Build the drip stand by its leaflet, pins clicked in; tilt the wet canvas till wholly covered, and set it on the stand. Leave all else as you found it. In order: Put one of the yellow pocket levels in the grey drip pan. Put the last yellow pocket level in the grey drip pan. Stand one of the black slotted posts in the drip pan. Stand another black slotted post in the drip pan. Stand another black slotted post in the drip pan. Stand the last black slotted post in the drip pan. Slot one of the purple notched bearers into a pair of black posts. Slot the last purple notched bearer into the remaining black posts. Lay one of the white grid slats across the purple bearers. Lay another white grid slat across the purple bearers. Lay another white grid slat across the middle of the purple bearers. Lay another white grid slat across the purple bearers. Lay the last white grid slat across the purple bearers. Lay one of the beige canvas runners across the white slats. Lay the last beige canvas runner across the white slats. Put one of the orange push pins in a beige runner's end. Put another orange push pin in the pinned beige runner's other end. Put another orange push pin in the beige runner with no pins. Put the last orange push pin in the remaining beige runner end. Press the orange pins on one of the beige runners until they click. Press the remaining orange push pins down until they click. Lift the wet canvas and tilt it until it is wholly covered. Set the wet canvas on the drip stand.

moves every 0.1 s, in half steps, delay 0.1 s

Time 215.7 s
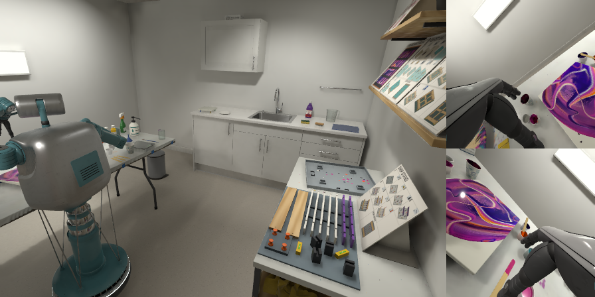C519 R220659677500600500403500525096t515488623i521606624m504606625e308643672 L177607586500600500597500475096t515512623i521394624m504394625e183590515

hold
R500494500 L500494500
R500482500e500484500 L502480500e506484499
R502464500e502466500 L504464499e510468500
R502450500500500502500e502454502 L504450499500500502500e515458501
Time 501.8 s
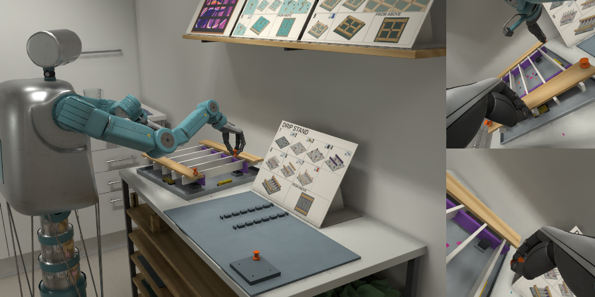C516 R507633706510599496586493550003t515536624i521553625m504555625e444604638 L428628697500600500436500423000t514457623i521450625m505451625e371595738

B523518553
B526521562
B528523567
B528523567
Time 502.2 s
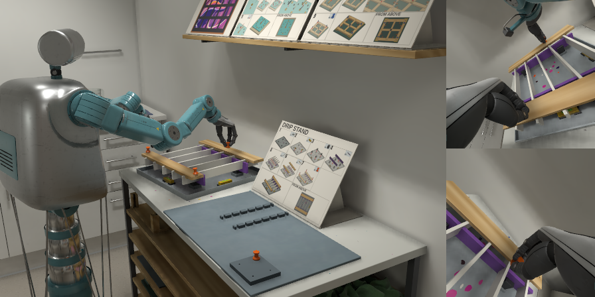C516 R496634746510599498577494564003t515536624i521553625m504555625e445604670 L420628723500600500450500413000t514457623i521450625m505451625e355595755

B527522563
B523519555
B518514543
B511509527
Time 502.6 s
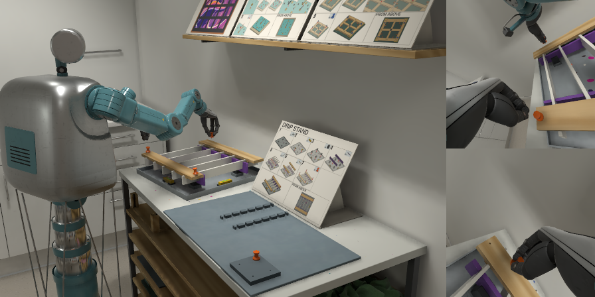C516 R477634786510599499564494577003t515536624i521553625m504555625e441604700 L406628751500600499466499406000t514457623i521450625m505451625e337595769

B504503511
hold
hold
hold
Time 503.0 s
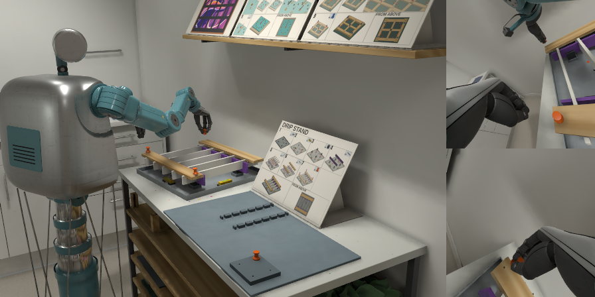C516 R473634792510599500562494579003t515536624i521553625m504555625e440604703 L403628754500600500469500405000t514457623i521450625m505451625e335595770

hold
hold
hold
R499506502
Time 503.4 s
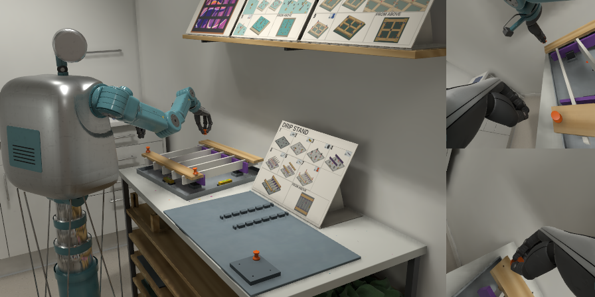C516 R473634792510599500562494579003t515536624i521553625m504555625e440604703 L403628754500600500469500405000t514457623i521450625m505451625e335595770

R497512503500498500500
R496516502
R499516502
R500510500
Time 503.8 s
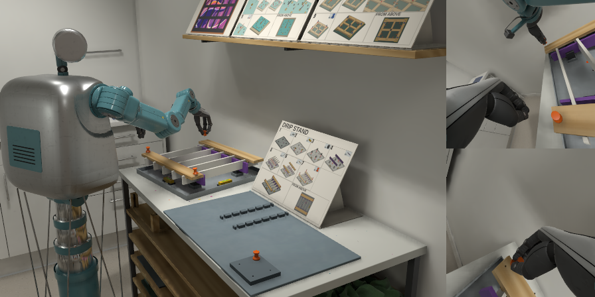C516 R472636793510599500561494579003t515536624i521553625m504555625e439605703 L403628755500600500469500405000t514457623i521450625m505451625e335595770

hold
hold
hold
Rt499506498i500495498
hold
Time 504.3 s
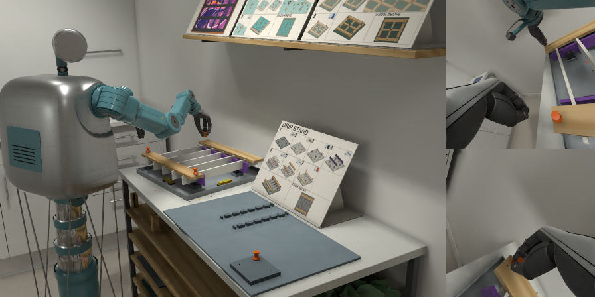C516 R472637793510599500561494579003t515536624i521553624m504555625e439605703 L403628755500600500469500405000t514457623i521450625m505451625e335595770

hold
hold
hold
R501500498
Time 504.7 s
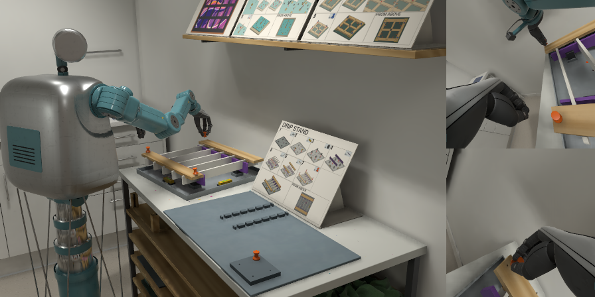C516 R472637793510599500561494579003t514536624i522552624m504555625e439605703 L403628755500600500469500405000t514457623i521450625m505451625e335595770

hold
hold
hold
R499504502500500497500
R497506503
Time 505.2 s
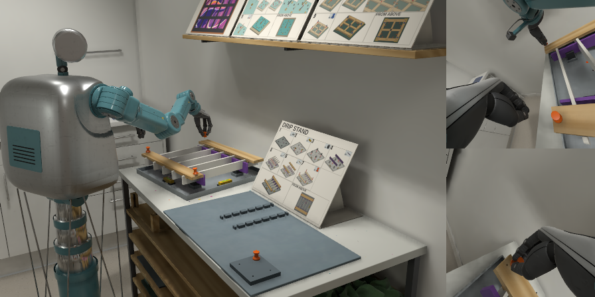C516 R472637793511599500561493579003t514536624i522552624m504555625e439605703 L403628755500600500469500405000t514457623i521450625m505451625e335595770

R496508505498500496500
R496508505
R497508503
R500510500
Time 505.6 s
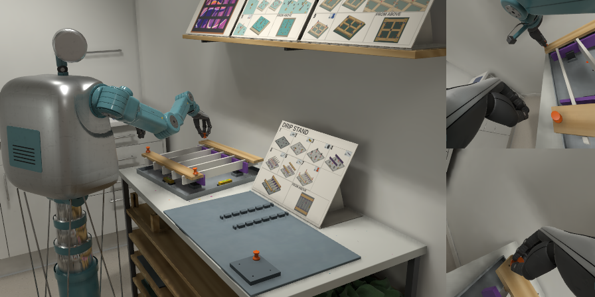C516 R472639793513599499561493579003t514536624i522552624m504555625e438606704 L403628755500600500469500405000t514457623i521450625m505451625e335595770

R500512500
R500512500t501507499
R500510500
R501508498
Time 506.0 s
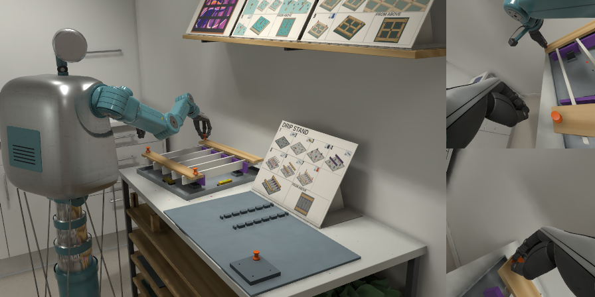C516 R472641794513599500561492579003t515536624i522552624m504555625e438606703 L403628755500600500469500405000t514457623i521450625m505451625e335595770

R501508498t501508497m501496498
Rt501509497i499494498m501495498
Rt501510497
hold
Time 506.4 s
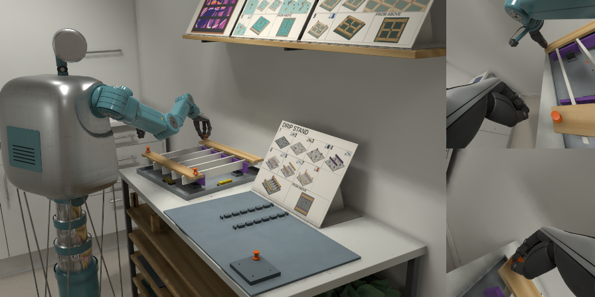C516 R472641794513599500561492579002t515536624i521552624m504555625e438606703 L403628754500600500469500405000t514457623i521450625m505451625e335595770

hold
R500506500t500505499i499497499m500497499
Rt500500499i501500500m500499500
Rt500499500i500501500m500501500
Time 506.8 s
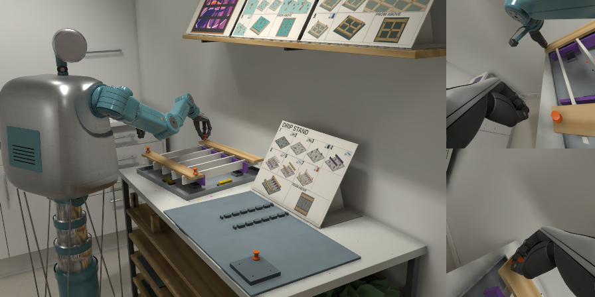C516 R472641794513599500561492579003t515535624i521552625m504555625e438606703 L403628754500600500469500405000t514457623i521450625m505451625e335595770

Rt500498500i500502500m500502500
Rt500498500i500503500m500503500
Rt500497500i500504500m500503500
Rt501490500i500511500m500510500
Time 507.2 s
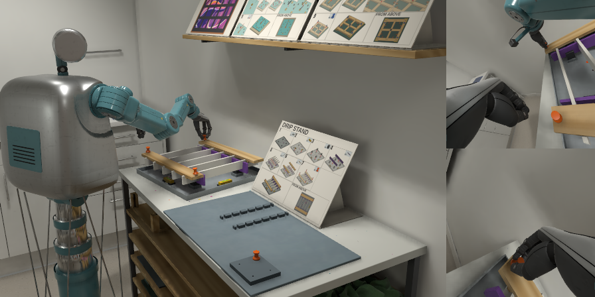C516 R472641793513599499561493579010t515533624i522556624m504558625e438606703 L403628755500600500469500405000t514457623i521450625m505451625e335595770

Rt501488500i500512501m500510500
Rt501489500
Rt500498500
Rt500502500
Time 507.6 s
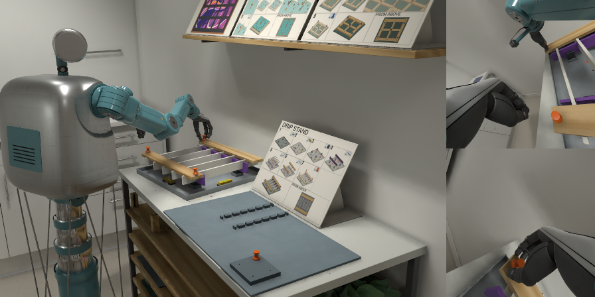C516 R472642793513599499561493579030t515522624i522567625m504568625e438606703 L403628755500600500469500405000t514457623i521450625m505451625e335595770

Rt500504500
R500492500
R500478500
R500466500
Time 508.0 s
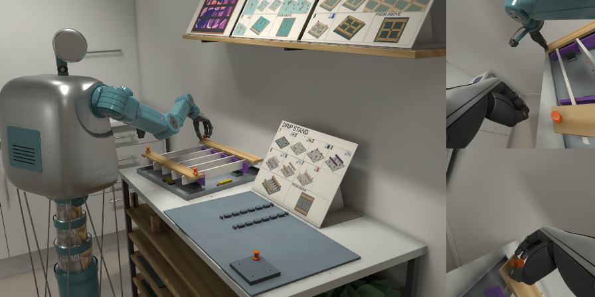C516 R472640794513599499561493579027t516526624i522567625m504568625e438606704 L403628755500600500469500405000t514457623i521450625m505451625e335595770

R500464500
R500470500
hold
hold
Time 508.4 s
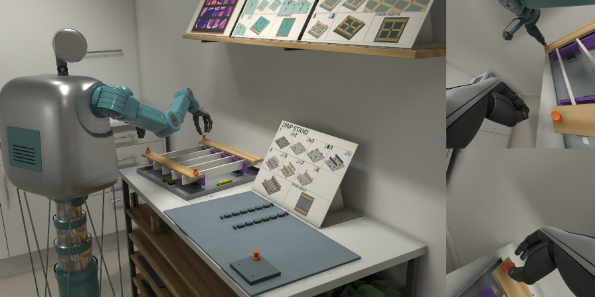C516 R472634793513599500561492579027t516526624i522567625m504568625e439604704 L403628755500600500469500405000t514457623i521450625m505451625e335595770

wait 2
B500500499
B500500491
B500500477
B500500460
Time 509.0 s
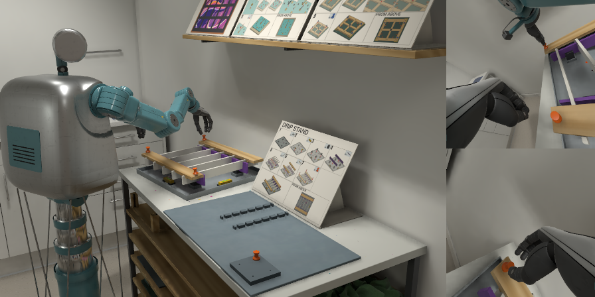C516 R474634791513599499562493578027t516526624i522567625m504568625e440604701 L404628754500600500468500405000t514457623i521450625m505451625e339595770

B500500447
B500500437
B500500432
B500500432
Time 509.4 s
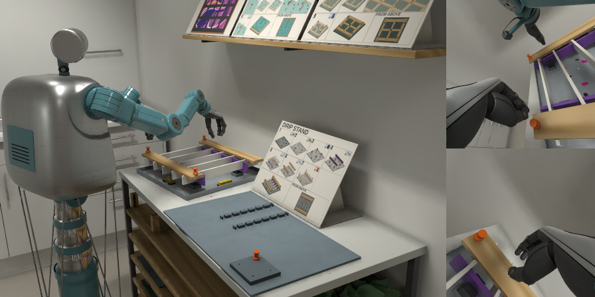C516 R493634768512599497574493566027t516526624i522567625m504568625e445604683 L418628742500600500452500412000t514457623i521450625m505451625e358595769

B500500437
R500500500 B500500445
B500500457
R500500500498500499500 B500500473
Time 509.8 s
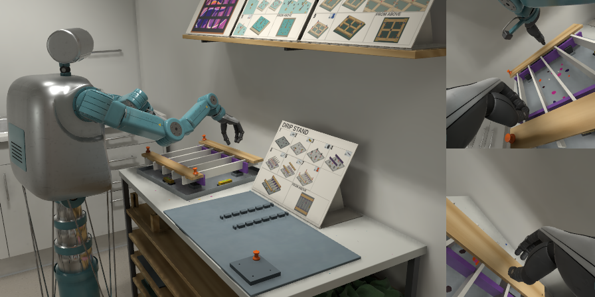C516 R509634739512599495585493552027t516526624i522567625m504568625e446604666 L431628727500600500437500422000t514457623i521450625m505451625e375595766

B500500489
hold
hold
hold
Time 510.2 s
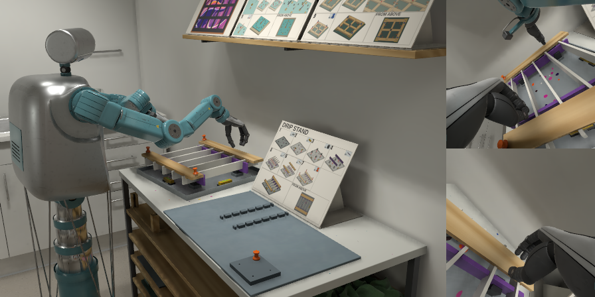C516 R511634733512599494587492549027t516526624i522567625m504568625e446604664 L433628724500600500435500424000t514457623i521450625m505451625e377595765

hold
R500500494
R500500487500502500500
R501500462503504503500
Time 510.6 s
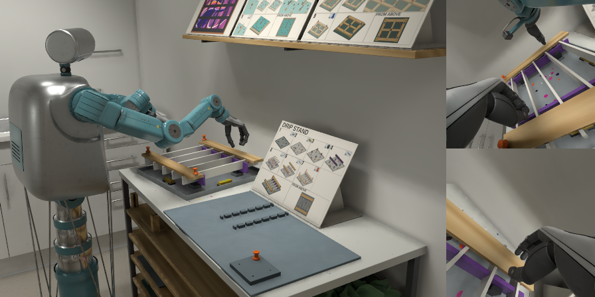C516 R511634731512599494587493548027t516526624i522567625m504568625e446605663 L433628724500600500435500424000t514457623i521450625m505451625e377595765

R505500436505508504500
R506500405509510505500e514542417
R507500385510512506500e512546400
R507500369512514508500e505544393
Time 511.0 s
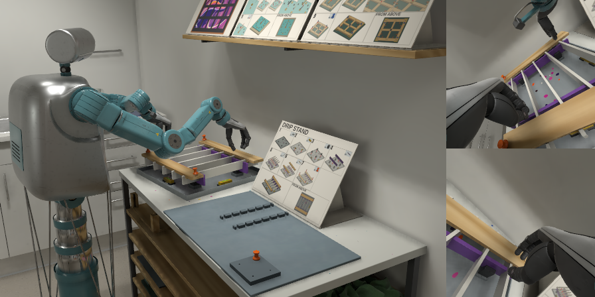C516 R512634714509600499590492542027t516526624i522567625m504568625e448613647 L433628724500600500435500424000t514457623i521450625m505451625e377595765

R508502365513514509500
R507500363513514509500
R507500363513516509500
R507500363512516508500
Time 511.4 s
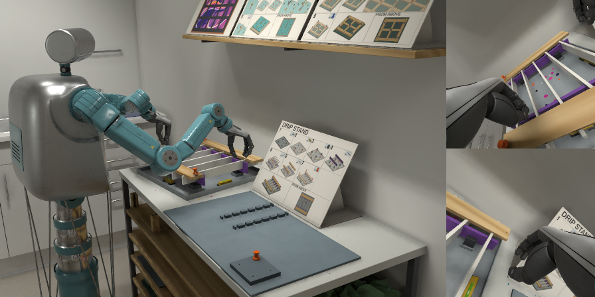C516 R513634687504600508595494532027t516526624i522567625m504568625e446621626 L433628724500600500435500424000t514457623i521450625m505451625e377595765

R507502363510516506500
R507502363512514505500
R505500365510514503500
R505500365507516504500
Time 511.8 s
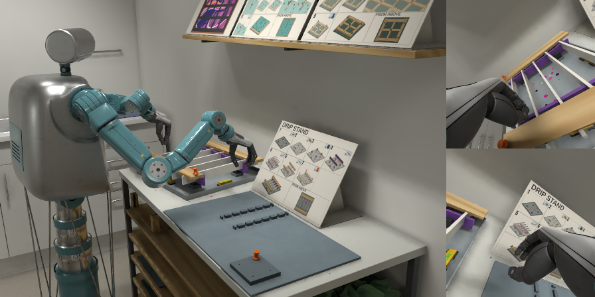C516 R515634655502598517598495520027t516526624i522567625m504568625e440623606 L433628724500600500435500424000t514457623i521450625m505451625e377595765

R507500366505516504500
R507500366503516503500
R506500368500516503500
R506500368499516502500
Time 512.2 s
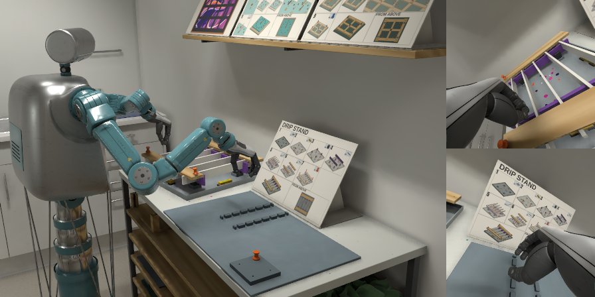C516 R516634631502598519599496510027t516526624i522567625m504568625e433622591 L433628724500600500435500424000t514457623i521450625m505451625e377595765

R506500368497516503500
R506502368495516503500
R506500368493516502500
R506500368490516502500
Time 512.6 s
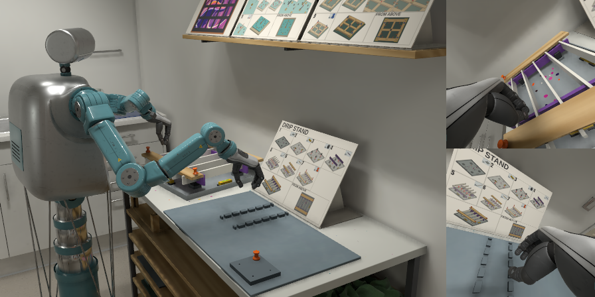C516 R517634603503599517600498499027t516526624i522567625m504568625e428619583 L433628724500600500435500424000t514457623i521450625m505451625e377595765

R506500368490516502500
R507500369487516502500
R507500369487516502500
R506502370487516502500 L502500494
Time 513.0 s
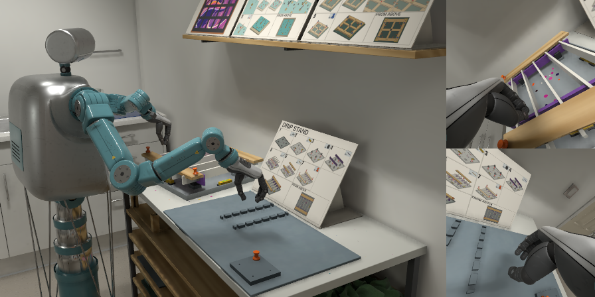C516 R519634575502600509599499488027t516526624i522567625m504568625e427614576 L433628724500600500435500424000t514457623i521450625m505451625e377595765

R506508370487516502500 L506500484500504500500e511484494
R505524375489516504500 L514500462500508500500e524466484
R505540383489514504500 L520498443500512500500e535454472
R506554407493512502500 L525500431500514500500e540450460
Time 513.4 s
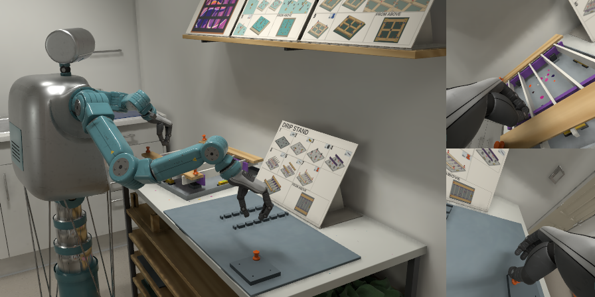C516 R520638549500600502597500477027t516526624i522567625m504568625e429607573 L435628717500600500431500428000t514457623i521450625m505451625e381589762

R504556434494508500500 L525500434500512500500e535450459
R502544464 L518500452500508500500e525462468
R502526486497502500500 L509498474498506499500e512476484
Le504488495
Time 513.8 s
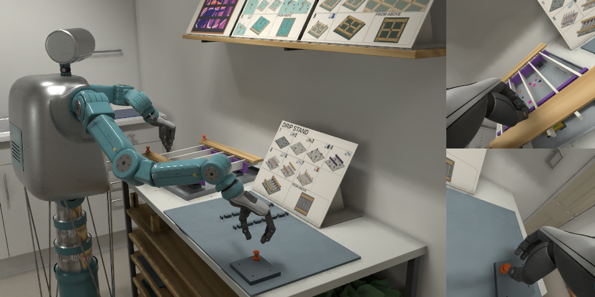C516 R520647540500600500596500474027t516526624i522567625m504568625e431605573 L439628707500600500426500432000t514457623i521450625m505451625e386581755

L501500498
R500502500 L500502500500500500500
hold
hold
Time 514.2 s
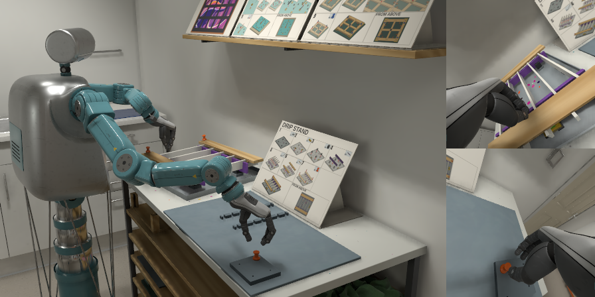C516 R520648540500600500596500473027t516526624i522567625m504568625e431605573 L439628707500600500426500433000t514457623i521450625m505451625e387580755

hold
hold
hold
R500500503
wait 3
R501512498
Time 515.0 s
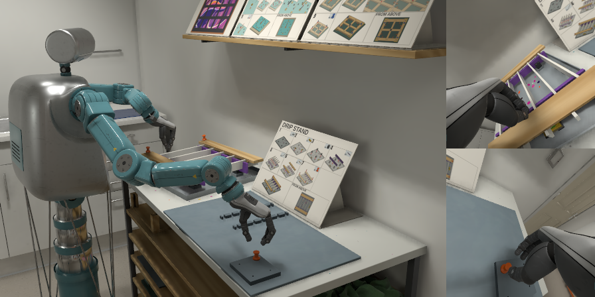C516 R520648540500600500596500473027t516526624i522567625m504568625e431606573 L439628707500600500426500433000t514457623i521450625m505451625e387580755

R501526498500502500500
R502538501
R502542501
R500538500
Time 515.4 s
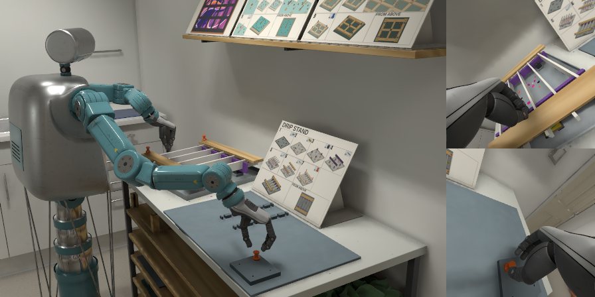C516 R520655540500600500596500473027t516526624i522567625m504568625e432607575 L439628707500600500426500433000t514457623i521450625m505451625e387580755

R500530500
R500518500
R500508500
hold
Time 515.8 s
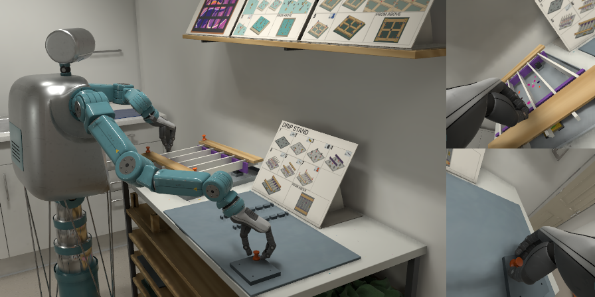C516 R520659540500600500596500473027t516526624i522567625m504568625e432608576 L439628707500600500426500433000t514457623i521450625m505451625e387580755

hold
Rt500504500i500495500m500495500
hold
Ri500495500m500495500
Rt499503500i499495500m500495500
Rt499503500i500495500m500495500
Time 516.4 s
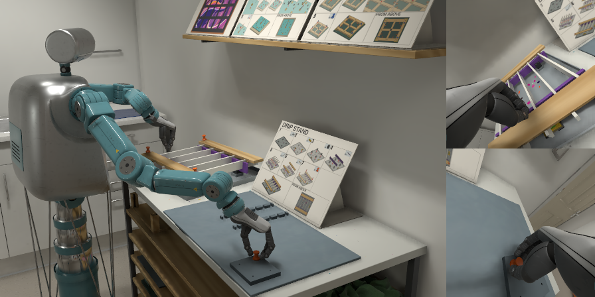C516 R520659540500600500596500473018t516530624i522562626m504563625e432608576 L439628707500600500426500433000t514457623i521450625m505451625e387580755

Rt500503500i500494500m500495500
Rt500503500i500494500m500495500
Rt500504500i500494500m500495500
Ri500494499m500495500
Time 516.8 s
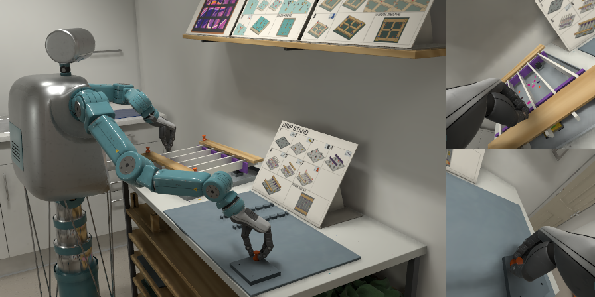C516 R520659540500600500596500473008t515533624i521555626m504556625e432608576 L439628707500600500426500433000t514457623i521450625m505451625e387580755

Rt500499500i500498499m500497500
R500498500t500504499i499496499m500499499
R500492500t501510497i499495498m501498498
R505472507t502514496i499492497m501497498
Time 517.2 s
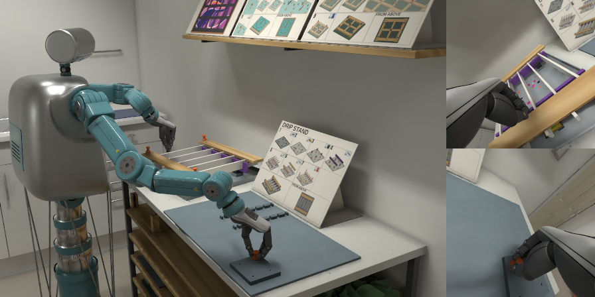C516 R520659540500600500596500473005t515533624i521553626m504554625e432608576 L439628707500600500426500433000t514457623i521450625m505451625e387580755

R511448518
R523428538t501508498i500495498m500496498
R539414562m500495498
R550408586500498500500
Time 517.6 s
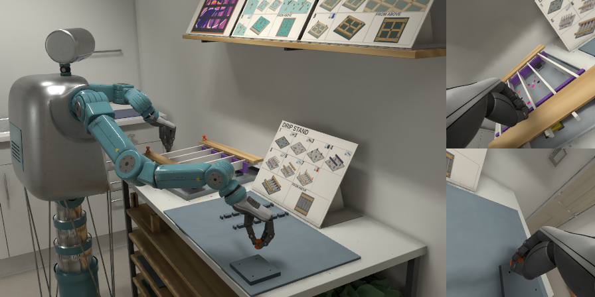C516 R524647546500600500596500473003t515536624i521551625m504555625e434605576 L439628707500600500426500433000t514457623i521450625m505451625e387580755

R556408604501496498500t501510497i499494498 L500500500
R558406613501494498500t501511497m500495498
R556406616500494500500t501512496i499493497
R551408618500492500500i499492497m500494497
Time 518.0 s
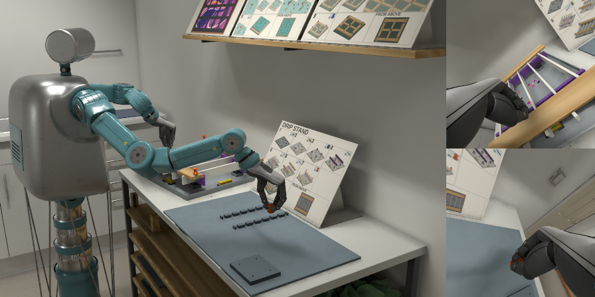C516 R535628567500600500597499475002t516536624i521551625m504555625e444598581 L439628707500600500426500433000t514457623i521450625m505451625e387580755

R547410620500492500500m501493497
R542418623500490497500
R538432625500490497500
R534454627500488497500
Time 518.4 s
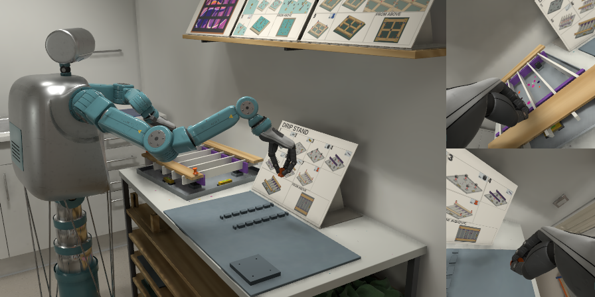C516 R545610592501600498598499481001t516536624i521550625m504554626e455590593 L439628707500600500426500433000t514457623i521450625m505451625e387580755

R530476628498488499500t500510497i499495498m500494497
R523492630498486499500t500511497i499494498
R515498629500486497500t500508498i499496499
R510500630500486497500t500509497
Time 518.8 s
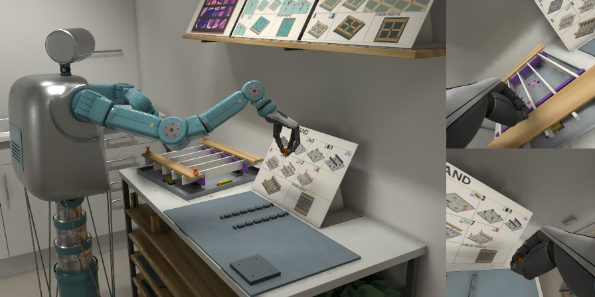C516 R550605619502600497599498490002t515536624i521550625m504554626e462588609 L439628707500600500426500433000t514457623i521450625m505451625e387580755

R505500629498486499500t500508497
R500500629498484499500
R494500630498482499500
R489500630498482499500
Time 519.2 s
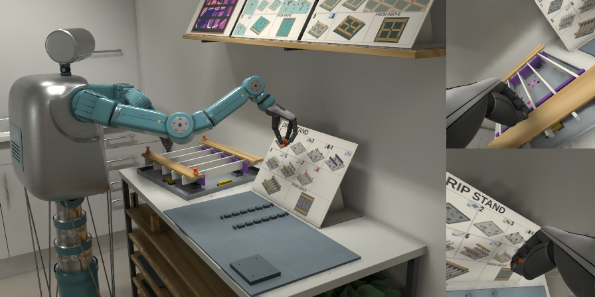C516 R551605646503600497600497501002t515535624i521550626m504554625e464587624 L439628707500600500426500433000t514457623i521450625m505451625e387580755

R483500630500482497500
R477502628500482497500
R473500627498482499500
R468500626497480497500
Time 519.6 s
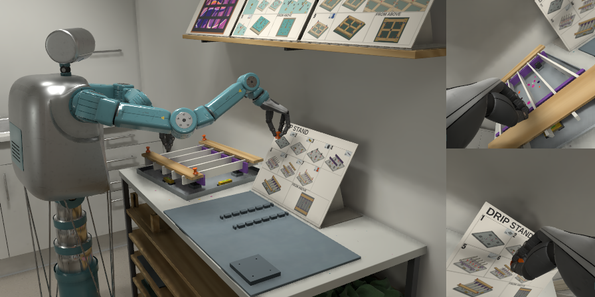C516 R547606673505600496599496514002t515535624i521550626m504554625e463586638 L439628707500600500426500433000t514457623i521450625m505451625e387580755

R464500625498480496500
R460502621500480497500
R455504617498480499500
R457514605498482499500
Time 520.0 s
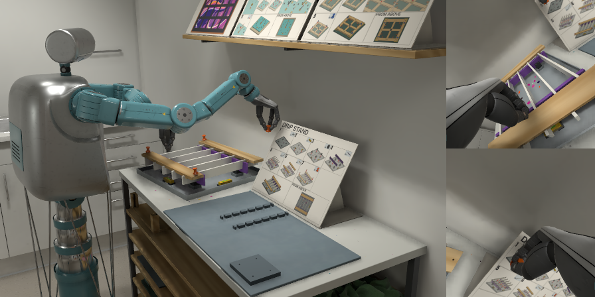C516 R539606698507600495596494528002t515535624i521550626m504554625e460585651 L439628707500600500426500433000t514457623i521450625m505451625e387580755

R463532589500484497500
R472554563500488497500
R482574537
R491586516500498500500
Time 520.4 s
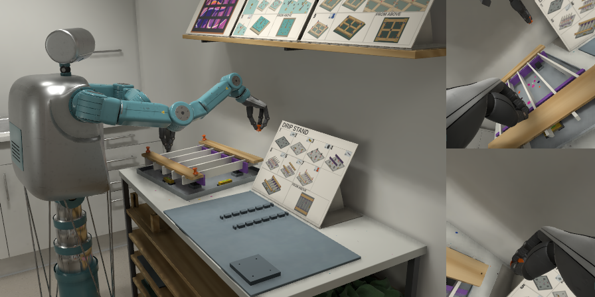C516 R532614715510599495593493537002t515535624i521550626m504554625e456589658 L439628707500600500426500433000t514457623i521450625m505451625e387580755

R498590506
R500584500
R500570500
R500550500
